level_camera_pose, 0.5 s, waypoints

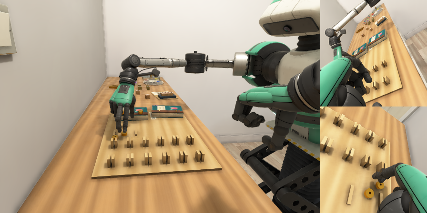R -110 279 636, 0 100 5, -16 5 -99, 96, tips 15 -12 123, 23 102 125, 6 103 125, -10 40 66, -21 39 60. L 195 172 344, -8 97 25, 31 26 -92, 23, tips 17 -20 106, 17 -73 107, 6 -43 74, -10 -40 66, -21 -39 59. Base. Camera 330, 1 32 95, 100 -3 0
R472570409500600505484505401096t500500500i500500500m500500500r500500500l500500500 L549543336492597525531526408023t500500500i500500500m500500500r500500500l500500500 B500500500

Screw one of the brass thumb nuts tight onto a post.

R471568407501600504467504406073t500515502i500490500m500484500r500500499 L549543336492597525531526408024
